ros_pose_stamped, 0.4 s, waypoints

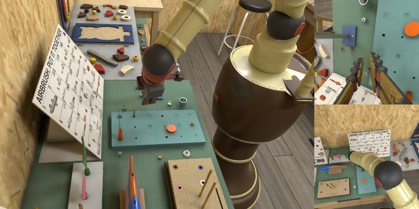R 549 187 113, 1 -47 -88, -17 87 -46, 15. Base. Camera 634 854 713, -13 -72 -68, -99 9 10
pose: {position: {x: 0.5494, y: 0.1874, z: 0.1130}, orientation: {x: 0.084, y: -0.967, z: 0.242, w: 0.017}}
gripper: {position: 0.0149}
base: {forward: 0.0000, left: 0.0000, turn_left: 0.000}

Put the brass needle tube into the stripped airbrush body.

pose: {position: {x: 0.5983, y: 0.1919, z: 0.0939}, orientation: {x: 0.086, y: -0.996, z: 0.018, w: 0.001}}
base: {forward: 0.0000, left: -0.0001, turn_left: 0.000}
